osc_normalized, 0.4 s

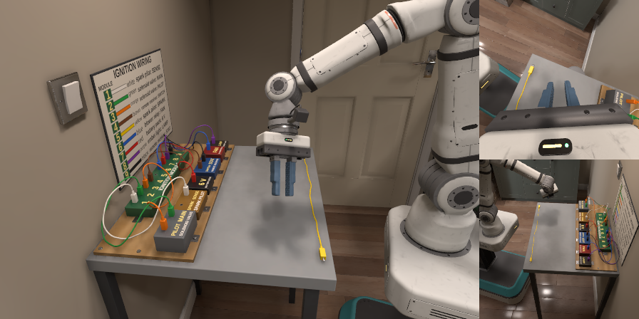R 419 244 988, -17 56 -81, 76 60 26, 22. Base. Camera 279 785 1350, 36 -81 -46, -92 -39 -4

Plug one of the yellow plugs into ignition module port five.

[-0.368, -0.196, -0.291, 0.287, 0.483, -0.400, 0.61, 0.000, 0.000, 0.000]
